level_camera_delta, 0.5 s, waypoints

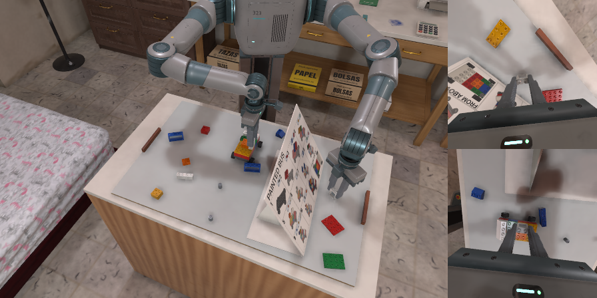R 90 909 844, 0 100 0, -40 0 -92, 31. L 381 970 645, 0 100 0, 50 0 -87, 31. Base. Camera 1876, -2 75 66, 100 2 0

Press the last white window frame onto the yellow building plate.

R500508500499500501469 L500492500500500500490 B500500500
